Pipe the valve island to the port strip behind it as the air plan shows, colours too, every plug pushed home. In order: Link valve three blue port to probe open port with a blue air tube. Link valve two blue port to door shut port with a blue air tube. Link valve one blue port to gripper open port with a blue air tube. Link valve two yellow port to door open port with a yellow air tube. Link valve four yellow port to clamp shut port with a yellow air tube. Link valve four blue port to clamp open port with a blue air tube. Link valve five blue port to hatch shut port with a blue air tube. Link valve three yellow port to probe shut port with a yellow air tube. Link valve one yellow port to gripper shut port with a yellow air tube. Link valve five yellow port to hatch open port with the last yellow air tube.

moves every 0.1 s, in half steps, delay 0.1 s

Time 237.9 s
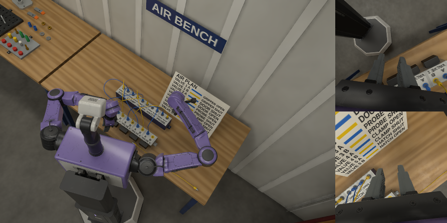C561 R566850431534594505540490409030e582804352 L448874420474596486476507597030e383838449

B484501450
R497500503 B487501460
B491501469
R498500506 L499500504 B495501481
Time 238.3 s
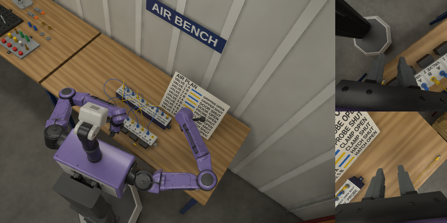C561 R575850405534594500526490404030e579804325 L457874412473596491491507599030e397838451

R500500506500498500500 B497500490
R500500506 B499500491
L497500501 B499500482
B498500467
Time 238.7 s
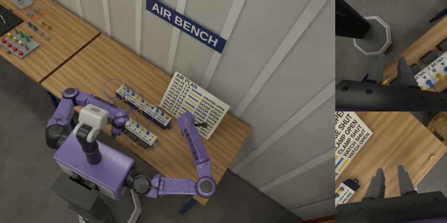C561 R576850399534594499523490403030e578804319 L459874411472596491495507600030e400838452

R501500496 L501500496 B497501453
R503500493 B497501442
B496501434
R501500498500502500500 B495501427
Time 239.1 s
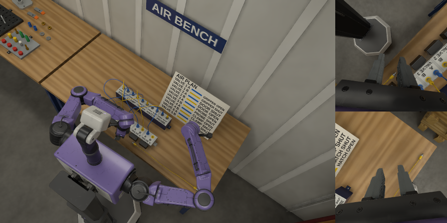C561 R583850378534594494509490401030e572804295 L469874407471596496510507599030e419838456

B495501423
B495501421
R499500497 B496501422
B496501425
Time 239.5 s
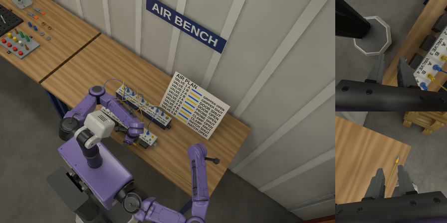C561 R587850349532594487489490401030e562804272 L480874399471596501529508595030e439838457

B496501431
B496501439
B497501450
R499498504 B498501462
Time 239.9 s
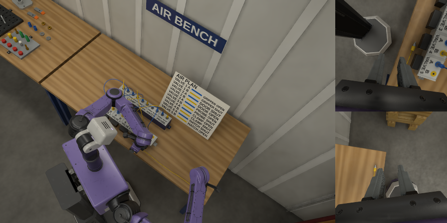C561 R585850318528594481469490405030e545804248 L491874388472596507547507588030e462838454

B499501475
B500501488
R501500507500498500500
hold
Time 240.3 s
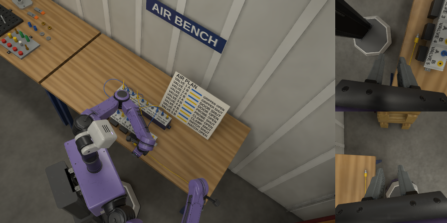C561 R583850306527594479461491408030e537804240 L494874384472596509554507584030e471838452

L499500502500498500500
hold
hold
hold
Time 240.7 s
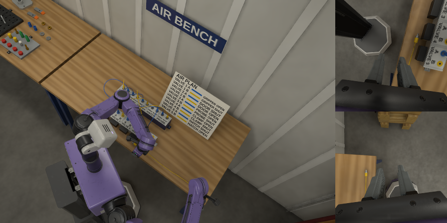C561 R583850307527594479462491408030e537804240 L494874384472596509554507584030e471838452

hold
R503514514497502490500 L491508496506502507500 B500500500
R507530531494504483500 L482518491513502511500
R512552552493506474500 L473532487517504517500
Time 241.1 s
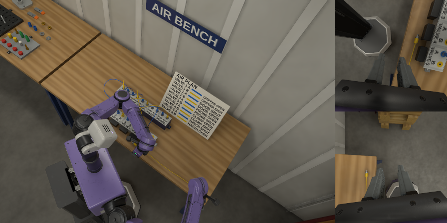C561 R583851308529593479461491408030e537804241 L494875384471595511554507584030e471838452

R514568568491508468500 L468544489519504518500
R514584579491508464500 L464556499522504522500
R514592585490510461500e560500608 L463566513525504525500
R514596585488510461500e560508630 L464570537527502530500
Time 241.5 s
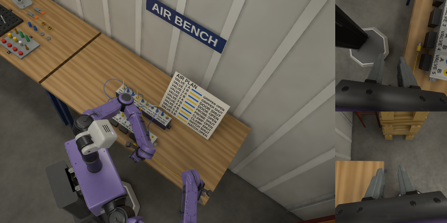C561 R586864320546584471455493411030e547802255 L488884383459588524555503583030e476839447

R514596585487512458500e556516647 L467568556528500533500
R513592587486514460500e546522660 L469558572525496534500
R513588587486514460534e532532668 L473544578523494533500
R510588577486512464500e518542656 L479532574520492530500
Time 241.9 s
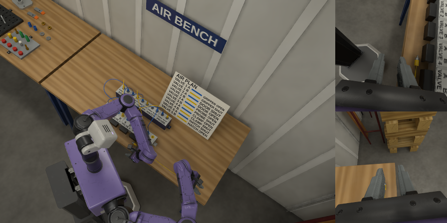C561 R588877332558571461448496415030e554804273 L483893391445576534554501584030e476838446

R508590561488510471500e506554631 L485524559517494526500
R506586539493506480500e500560592 L492522538513496520500
R503578519496504488500 L494520519510498513500
R502564505 L497518507506498507500
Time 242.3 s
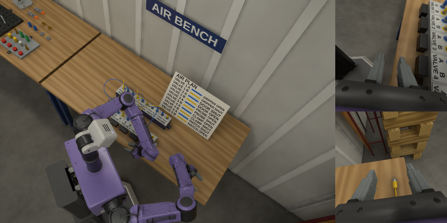C561 R590893342566558453442499418064e556814299 L481898401433563539551501586030e476836447

R500550500 L497514501503500503500
R500530500
L500504500
hold
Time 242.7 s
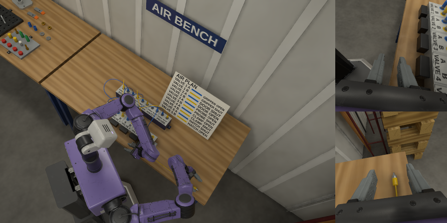C561 R590900342567557452442500418064e555818301 L480900401432561540551500586030e477837447

R500500500
hold
hold
R501518498500502500466
R500536494500504500500
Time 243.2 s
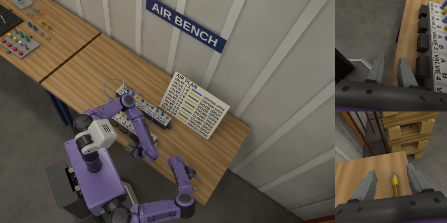C561 R590900342567557453442500418064e555818301 L480900401432562540551500586030e477837446

R500550494e497536507
R500552496500504500500
R501546498
R498538499
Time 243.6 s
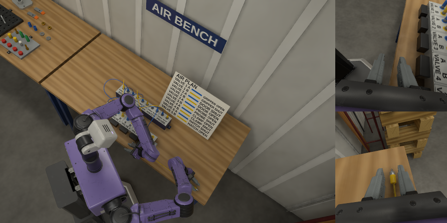C561 R590908341566557451440500420030e555822303 L480900401432562540551500586030e477837447

R500524500
hold
hold
R500500500502500501470
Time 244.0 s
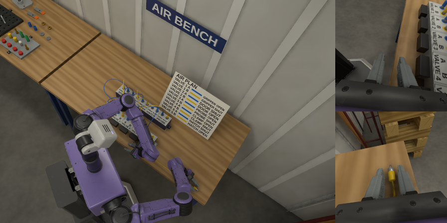C561 R590911341566557451440500420030e554825305 L480900401432562540551500586030e477837447

hold
hold
hold
hold
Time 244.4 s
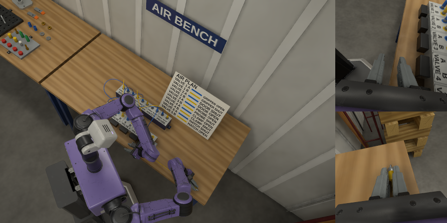C561 R590912341566558451440500420013e554825304 L480900401432562540551500586030e477837447

R500490500
R500480500
R501470498
R499470497
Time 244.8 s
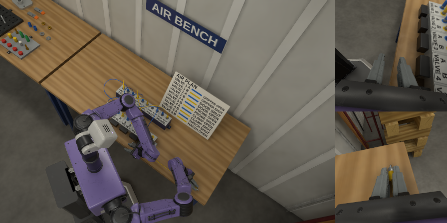C561 R590910341566558451440500420013e554824304 L480900401432562540551500586030e477837447

R498478499
R500488500498500499500e501500498
hold
hold
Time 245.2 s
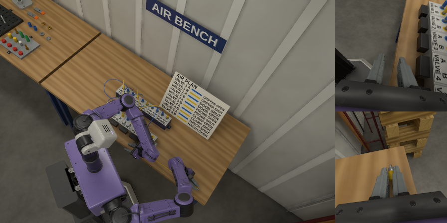C561 R590906341566557451440500420013e555822303 L480900401432562540551500586030e477837447

hold
hold
R518500488 L503500499
R536500475 L507498499499500497500
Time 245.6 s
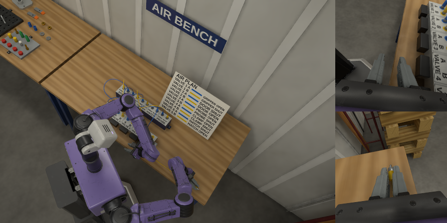C561 R590906341566557451440500420013e555822303 L480900401432562540551500586030e477837447

R556498462 L524496493494502493500
R566500453e506498457 L545492484490502487500
R575500448e506502453 L572490475484504481500
R581500444500498500500e505502450 L594490471484506476500
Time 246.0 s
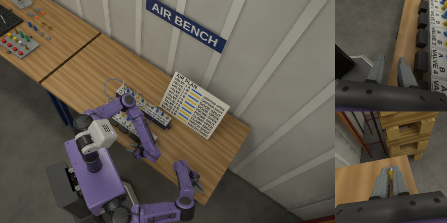C561 R599906335566557451440500420013e556822299 L485899400435566538552501586030e477837446

R581498444e503500454 L602494472486506481500
R576498449500496500500e502498462 L600494475
R562500458e501502470 L597484478501500503500
R547500467 L596470480510496513534e572438410
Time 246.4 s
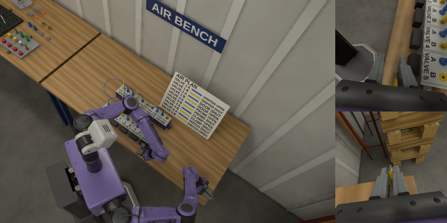C561 R612906326566557451441500419013e556822291 L501898395442574535554503584030e482835441

R533500477 L592464481516494519500e577420388
R521498485 L585470482518494520500e565426380
R514498491 L563496487514496514500e547460392
R509498495500498500500 L542524493508498507500
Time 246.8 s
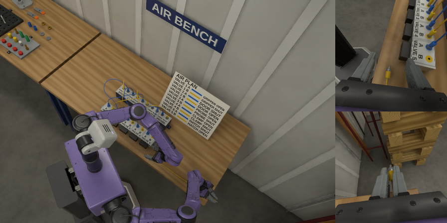C561 R617906322566557452442500419013e556822288 L516893392434564539551501586064e494825425

R505498498 L520540499
L506542500
L502530501
hold
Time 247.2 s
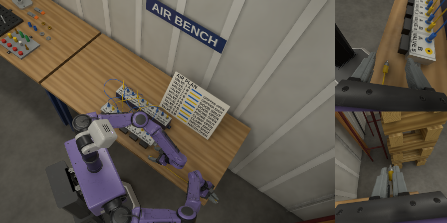C561 R618906322567557452442500418013e556822288 L520899392432561540551501586064e497827414

hold
L498502499
hold
hold
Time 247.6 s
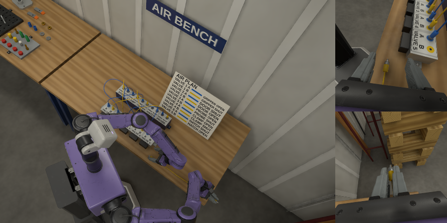C561 R618906322567557452442500418013e556822288 L520900392432562540551500586064e497827414

L494518498503498503466
L490534494506494507500
L488548493505494509500
L491550494504496506500
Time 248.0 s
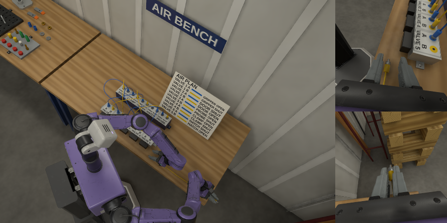C561 R618906322567557452442500418013e556822288 L519903391430559540549500587030e497829412

L494546498
L498538499
L498526499500500500500
hold
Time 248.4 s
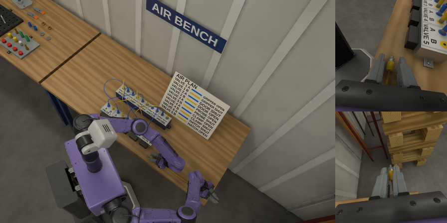C561 R618906322567557452442500418013e556822288 L518911391428557540548500587030e497836407

hold
L500502500500500500470
R500500500
hold
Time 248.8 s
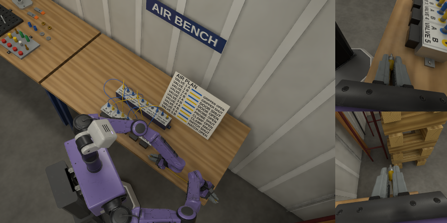C561 R618906322567557453442500418013e556822288 L518911391428557540548500588013e497836407

hold
L499500502
L499492502
L499482502
L500472500
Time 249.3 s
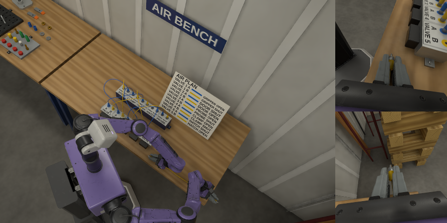C561 R618906322567557452442500418013e556822288 L518911391428557540548500587013e497836407

L500470500
L500478500
L500488500
hold
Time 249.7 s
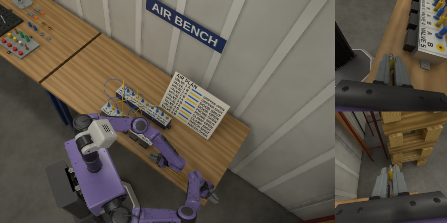C561 R618906322567557452442500418013e556822288 L518907391428557540548500588013e497833409

L500498500
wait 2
R497480501504502501500 L500478500498500499500
R495460502507504503500 L504456500494502498500
R488440508515506506500 L509428504488508491500
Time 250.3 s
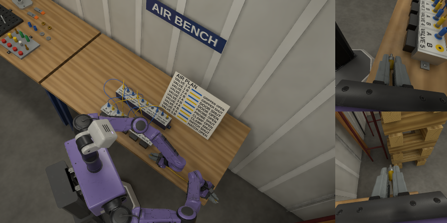C561 R618906322567558453442500418013e556822287 L518906391428557540548500588013e497832410

R480434513522508511500 L512414507482512486500
R468440522527510513500e497462460 L516406513477516482500
R462452526531510514500e496472462 L520408519476516480500
R462468526527508513500e494478465 L522420522480516481500
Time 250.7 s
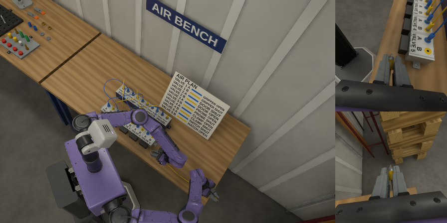C561 R615896324562566457439506421013e556815282 L520893392435565538554504584013e496822419

R470478522522506511500e495484474 L520436519483514484500
R479486515514504508500e498492488 L512458513
L506478507495504496500
hold
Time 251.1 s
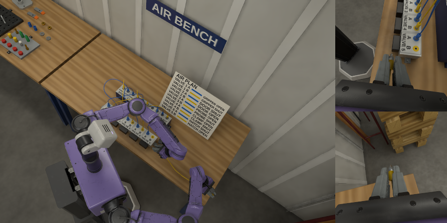C561 R610891328556575464435512425013e555812277 L523881395445576535561508579013e493813428

hold
hold
B500500496
L500500500 B500500487
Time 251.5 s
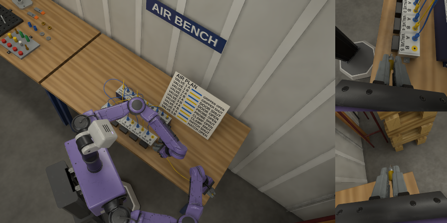C561 R609891328555576464435512425013e555811276 L523881395445576536561508579013e493813428

R500500500 B500500478
B500500480
hold
hold
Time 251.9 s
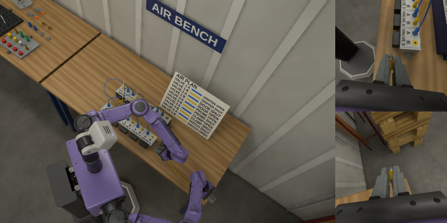C561 R609891319553576462431512428013e553812271 L526881390447576538565507576013e497813425

hold
B500500500
hold
hold
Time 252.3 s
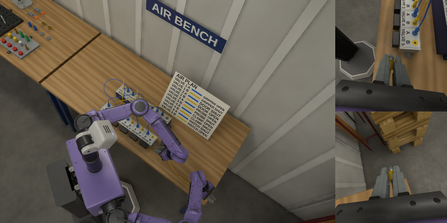C561 R609891320553576462431512428013e552812271 L526881391447576538565508576013e498813425

hold
hold
hold
hold
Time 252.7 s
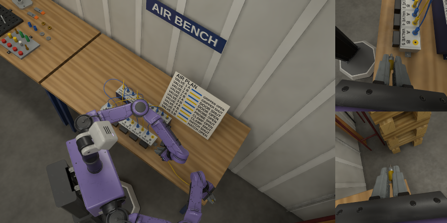C561 R609891319553576462431512429013e552812271 L526881391447576538565508576013e498813425

R487492510507504503500 L501482513494504498500
R472482521517506507500 L502464529489508496500
R454468535526510510500 L503440551480514492500
R438458548532510513500 L503424568476516490500
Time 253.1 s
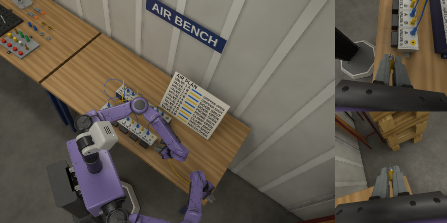C561 R607890321551579465429515431013e552811270 L527878393449578537567509574013e497812427

R428452557533512513500e492480477 L505410579470520488500
R423450564535512514500 L505404586468522487500
R418450566535514514500 L507404591467524487500
R417452568535514514500 L505408595468522487500
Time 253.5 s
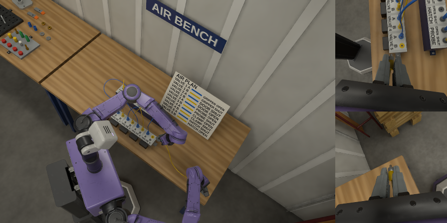C561 R595882331543587478424522439013e551807267 L528863406459587528576516563013e487803441

R413454573535512514500 L505414601468522487500
R409458578533512513500e498482506 L503420607468522487500
R405462583532512513500e501486513 L502428613468522487500
R404470584529512514500e504488523 L502438619468522487500
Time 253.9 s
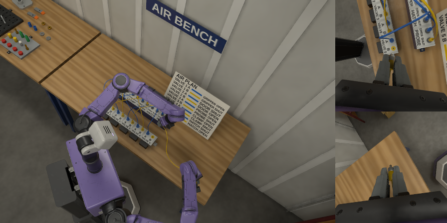C561 R581875343536593493418528450013e550803266 L528849423468594516585520549013e473796452

R402476588529512514500e505486532 L500450625468522487500
R402482590527512513500e506486543 L500462629470522488500
R398488593525512512500e507488552 L499474631470522488500
R397494597525510512500e508492561 L497486632472522489500
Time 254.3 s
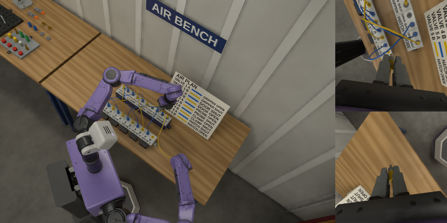C561 R563870359529596507412529462013e551800273 L528841446477597500592522533013e459794461

R396502599525510512500e506494571 L495500631472522489500
R397508601525512514500e506500578 L494514629472522489500
R398514604525514514500e504506581 L492530624470522488500
R402520605526516517500e503518585 L490546617468522489500
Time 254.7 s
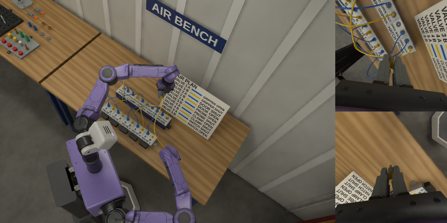C561 R546871375523596518408527472013e552799286 L528842467482597486596520517013e455796463

R406526607529518520500e501524580 L490564601466524489500
R410530606532520521500e498534577 L488582584466526489500
R418536603533522524500e499548568 L486598561465526486500
R428540599535524525500e498558559 L484608541465526486500
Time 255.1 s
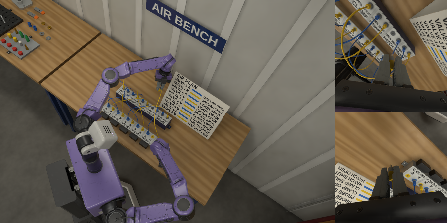C561 R531876393515594531403520486013e551804299 L526854482485594468599516500013e458803464

R441546595535526525500e496562552 L482616519464528488500
R451554590535524525500e495570545 L481622499464528488500
R463560588532522521500e493572545 L480620479466526489500
R473566584529518518500e487578542 L479612466470522490500e504546500
